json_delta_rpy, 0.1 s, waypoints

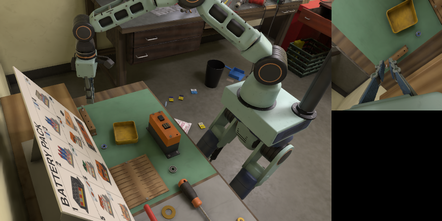R 563 -333 108, 0 0 -100, 44 90 1, 17. Base. Camera 790 469 795, -44 -60 -67, -85 51 11

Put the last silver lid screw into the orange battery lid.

{"arm": {"position": {"x": 24.8, "y": -22.1, "z": -5.1}, "rotation": {"roll": -0.5, "pitch": 0.0, "yaw": 23.0}}, "base": {"forward": -0.1, "left": 0.1, "turn_left": 0.0}}
